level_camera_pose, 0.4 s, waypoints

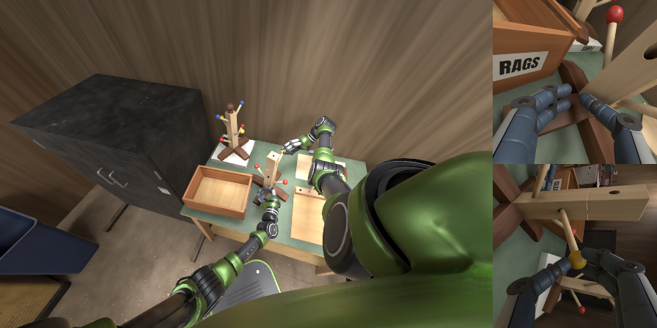R 210 675 590, -91 29 -30, -25 -95 -16, 11, tips 0 -13 144, 12 17 146, -12 15 145. L 97 820 431, -23 40 89, 79 -45 41, 10, tips 0 14 145, 12 -13 147, -12 -13 147. Camera 882, 0 80 60, 100 0 0
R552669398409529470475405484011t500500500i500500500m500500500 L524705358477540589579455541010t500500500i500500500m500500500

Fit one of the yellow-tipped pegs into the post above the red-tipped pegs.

R551669395409531471474405481000t500518492i500480491m500484493 L524708357477541588579454541017i500500499m500485503
